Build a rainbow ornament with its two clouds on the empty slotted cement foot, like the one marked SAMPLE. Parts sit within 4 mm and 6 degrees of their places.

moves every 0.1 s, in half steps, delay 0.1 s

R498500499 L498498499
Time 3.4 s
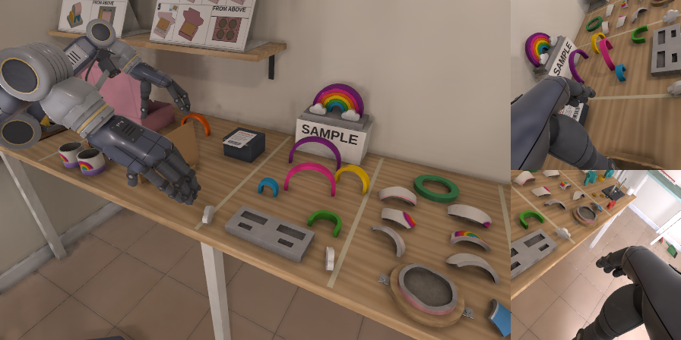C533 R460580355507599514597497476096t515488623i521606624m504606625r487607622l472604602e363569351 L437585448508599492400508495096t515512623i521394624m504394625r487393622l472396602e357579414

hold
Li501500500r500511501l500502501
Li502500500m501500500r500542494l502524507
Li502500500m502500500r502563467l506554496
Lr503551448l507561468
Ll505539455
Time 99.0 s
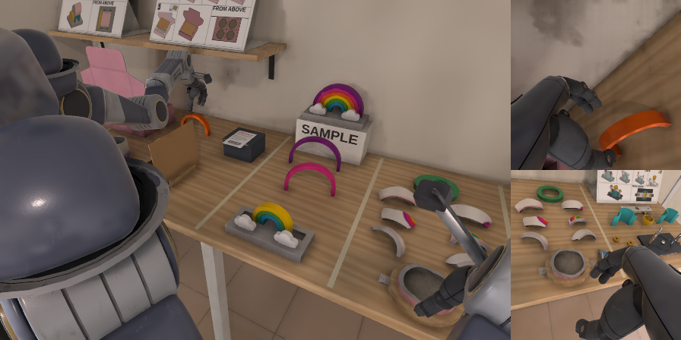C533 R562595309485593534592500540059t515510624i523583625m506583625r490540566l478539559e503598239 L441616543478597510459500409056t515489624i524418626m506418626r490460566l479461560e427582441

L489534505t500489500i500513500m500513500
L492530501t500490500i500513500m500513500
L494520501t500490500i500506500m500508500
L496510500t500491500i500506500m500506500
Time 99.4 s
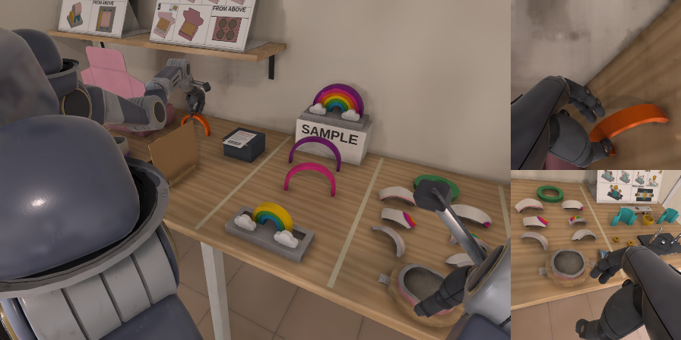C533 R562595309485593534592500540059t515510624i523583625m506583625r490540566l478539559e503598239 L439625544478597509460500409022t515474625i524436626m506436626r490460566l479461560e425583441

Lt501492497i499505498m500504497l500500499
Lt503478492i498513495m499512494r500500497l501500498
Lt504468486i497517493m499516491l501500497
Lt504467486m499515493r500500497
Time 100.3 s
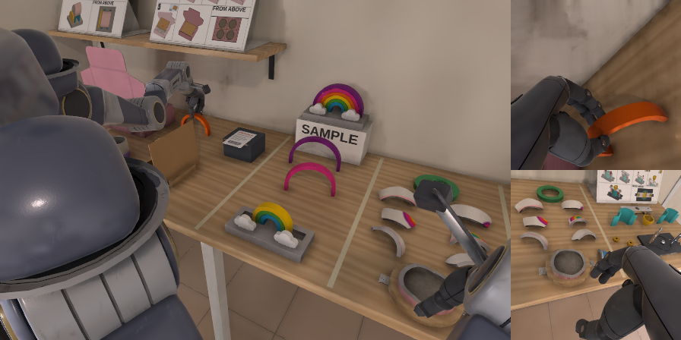C533 R562595309485593534592500540059t515510624i523583625m506583625r490540566l478539559e503598239 L438625544478597510460500409018t515471624i523439625m506438625r490460560l479461554e425583441

L499490498r500499497l500499498
L498480496t504470488i498515494m499514494r500499498
L499468498
L499464498t503471489r500499499l500499499
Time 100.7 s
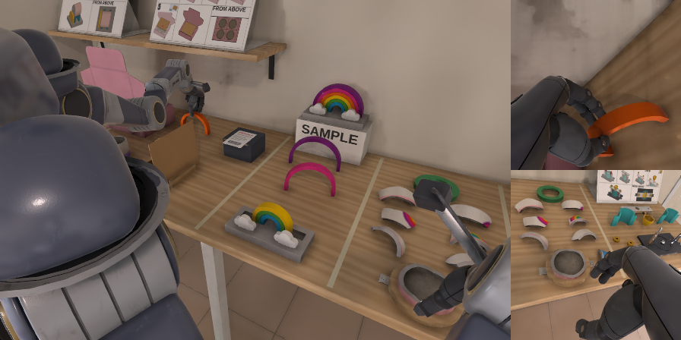C533 R562595309485593534592500540059t515510624i523583625m506583625r490540566l478539559e503598239 L438622544478597509460500408018t515471624i524438625m506438625r490459557l479460552e425582441

L499464498
L498470496t503472489m500514494r500499499l500499499
L499482498i497514495r499499499l500499499
hold
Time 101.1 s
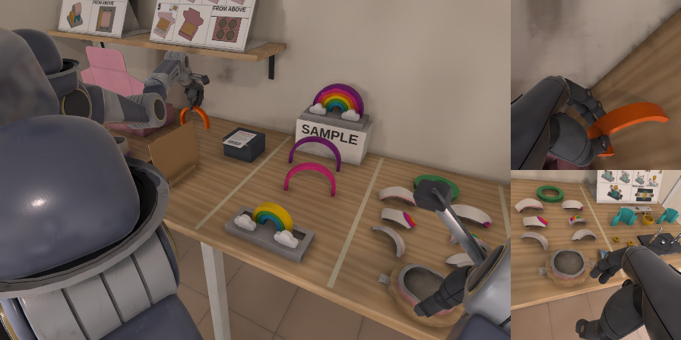C533 R562595309485593534592500540059t515510624i523583625m506583625r490540566l478539559e503598239 L438616544478597510460500409018t514471624i524439625m507438625r490458556l478459551e426580441

Lr500499499
hold
L499494494
L501482482496502502500
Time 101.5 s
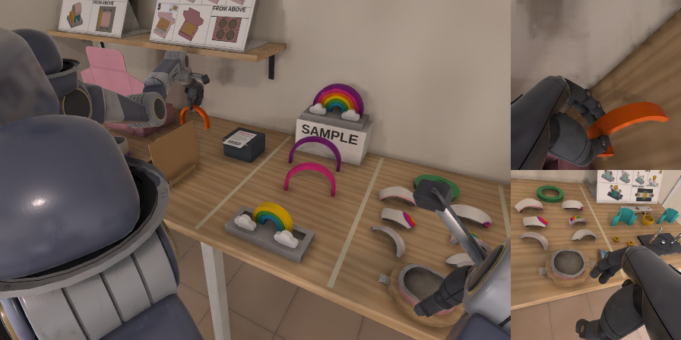C533 R562595309485593534592500540059t515510624i523583625m506583625r490540566l478539559e503598239 L438616544478597509460500408018t514471624i523438625m507438625r490457555l478459551e426581441

L504470465492502501500
L509458448483504501500
L518454433476508500500
L528452421470510501500
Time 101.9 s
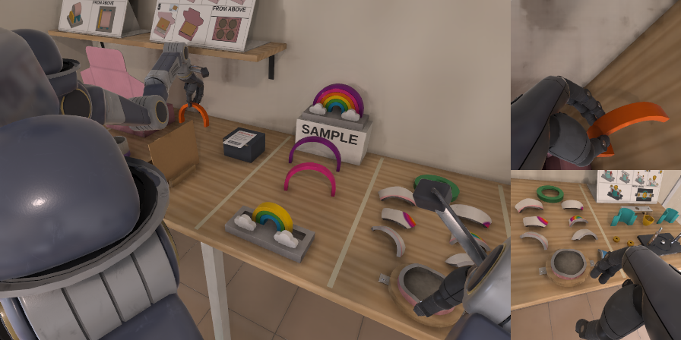C533 R562595309485593534592500540059t515510624i523583625m506583625r490540566l478539559e503598239 L441609533477597499456489411018t514471624i523438625m507438625r490457555l478459551e428582440

L534456414465510500500
L535458412466510498500
L538464410468510497500
L543468410471512498500
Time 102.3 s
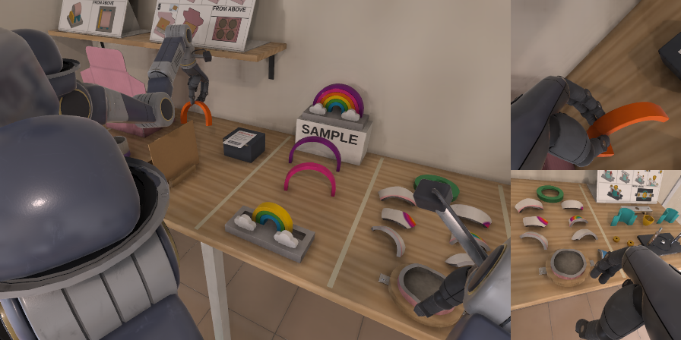C533 R562595309485593534592500540059t515510624i523583625m506583625r490540566l478539559e503598239 L449600514477595478449469420018t514471624i523438625m507438625r490457555l478459551e433580440

L545470410474512496500
L548476408480510494500
L549480414483510492500e547514472
L537484437490508493500e579496460
